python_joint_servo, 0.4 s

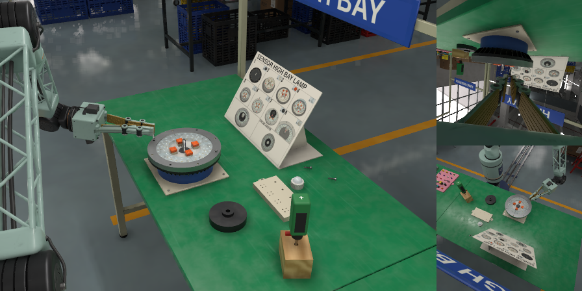R joints 10 58 93 -70 93 -25, 693 -439 139, -49 -86 -12, 87 -50 3, 9. Torso joints 34. Camera -592 -102 913, 76 -36 -54, -43 -90 -1
arm.servo_j([0.176, 1.011, 1.624, -1.214, 1.627, -0.445])
arm.gripper.move(0.009)
torso.move(0.034)

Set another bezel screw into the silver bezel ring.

arm.servo_j([0.176, 1.022, 1.623, -1.214, 1.624, -0.436])
arm.gripper.move(0.000)
